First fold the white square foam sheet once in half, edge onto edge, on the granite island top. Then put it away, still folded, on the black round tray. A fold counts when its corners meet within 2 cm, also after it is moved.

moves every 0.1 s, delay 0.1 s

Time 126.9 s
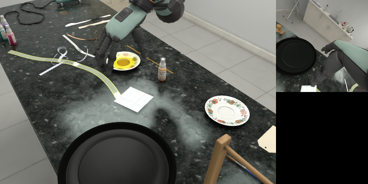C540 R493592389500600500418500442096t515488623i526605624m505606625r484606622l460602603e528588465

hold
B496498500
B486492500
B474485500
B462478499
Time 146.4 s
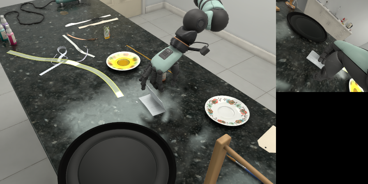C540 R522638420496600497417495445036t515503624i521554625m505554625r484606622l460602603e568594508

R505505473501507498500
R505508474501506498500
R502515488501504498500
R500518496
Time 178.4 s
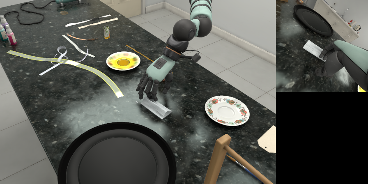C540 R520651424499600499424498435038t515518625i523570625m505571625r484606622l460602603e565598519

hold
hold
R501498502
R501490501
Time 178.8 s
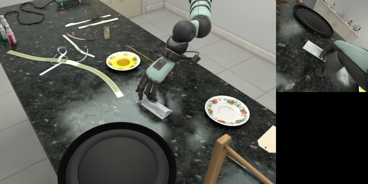C540 R520651424499600499424498435038t515518625i523570625m505571625r484606622l460602603e565598519

R501483498500498500500
R500480494500496500500
R499485489501493500500
R497489481501490499500
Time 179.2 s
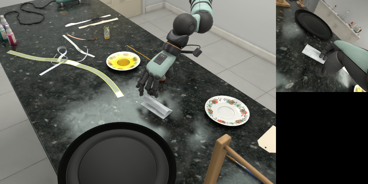C540 R520644422499600499428498430038t515518625i523571625m505571625r484606622l460602603e565597517

R496493476501488499500
R497495476501488499500
R499498485500492499500
hold
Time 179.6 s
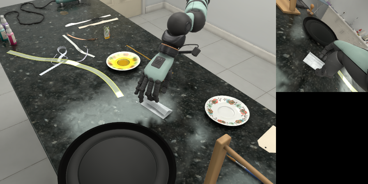C540 R519642413500600500440500420038t515518625i523571625m505571625r484606622l460602603e561595512

hold
hold
hold
hold
R508503510500504501500
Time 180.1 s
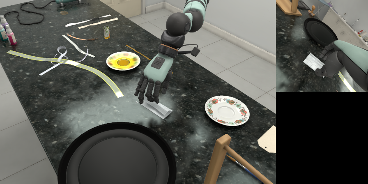C540 R519642413500600500440500420038t515518625i523571625m505571625r484606622l460602603e561595512

R515506520499508501500
R515510520499508501500
R507511512499505501500
R503513504
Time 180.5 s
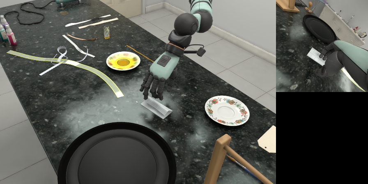C540 R524645420499600498433498426038t515518625i523571625m505571625r484606622l460602603e565598518

R500515501501501500500
R499512499
R500509499
R500509501
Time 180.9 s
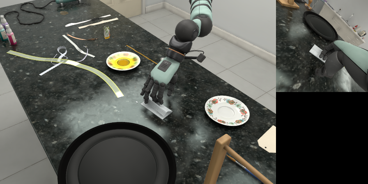C540 R524651420499600499432498427038t515518625i523571625m505571625r484606622l460602603e565598518

R500508500
R500506501500500500500
R501506502i500502501
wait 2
R501504502501502500500
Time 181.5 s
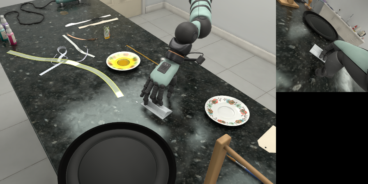C540 R523651419498600498432497427037t514517625i522569625m505570624r484606622l460602603e565598519

R502502501501505500500t501500500
R502502501501508500500
R502502500501509500500
R501499500501508499500
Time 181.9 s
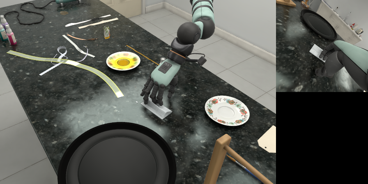C540 R524651419498600498426497433038t515517625i523570625m505571625r484606622l460602603e566597515

R501495500501505499500t499500500
R500490500500502500500
R499485498500499500500
R496484496500495500500
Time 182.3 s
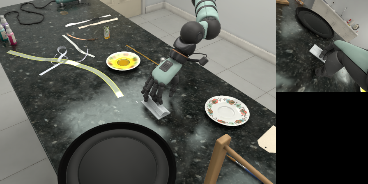C540 R524648419498600499422498438039t515517625i523571625m505571625r484606622l460602603e567596513

R492484492500491500500
R487489488501487499500
R485492485501485499500
R490497491501490499500
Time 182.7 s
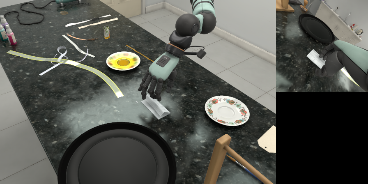C540 R520642415499600499433499426039t514517625i523571625m505571625r484606622l460602603e562595512

R497500497
hold
hold
Rt501485500i501509500m500508500r499509497
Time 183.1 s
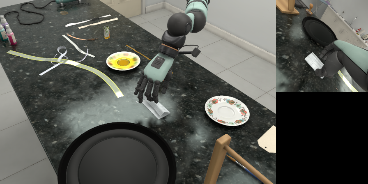C540 R518642413500600500437500422039t514517625i523571625m505571625r484606622l460602603e561595511

Rt502478501i502517501m500514502
Rt502475499i502517501m500517503
Rt501479496i502517499m500517501r500502499
Rt500484495i502516497m500517500
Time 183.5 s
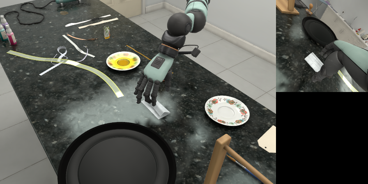C540 R518642413500600500437500422083t516491624i524590626m505589628r483615619l460602603e561595511

Ri501514498m500518499
Rm500517497
Ri501505499m500517496
Ri501507498m500511497
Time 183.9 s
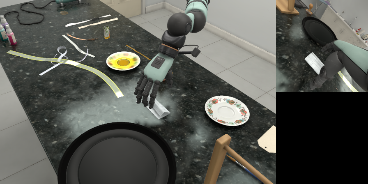C540 R518642413500600500437500422096t516481620i526604624m505611625r483615619l460602603e561595511

hold
hold
Ri500505498
R500500500500498500500
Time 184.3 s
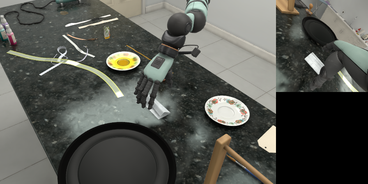C540 R518642413500600500437500422096t516481620i527612622m505616624r483615619l460602603e561595511

R500499500500490500500
R499500500500483500500
R499501501500480500500
R501500500500478500500
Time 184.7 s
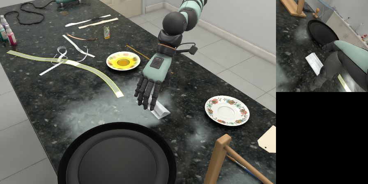C540 R518642413499600500455500411096t516481620i527615620m505616624r483615619l460602603e558596515

R501500500500478500500
R500500500500478499500
R500500501500477499500
R500500501499477499500
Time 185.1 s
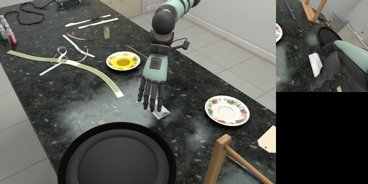C540 R518642413499600500488500401096t516481620i527615620m505616624r483615619l460602603e550595515

R500501500500476499500
R500501500500471499500
R500500499500466499500
R500502501500466499500
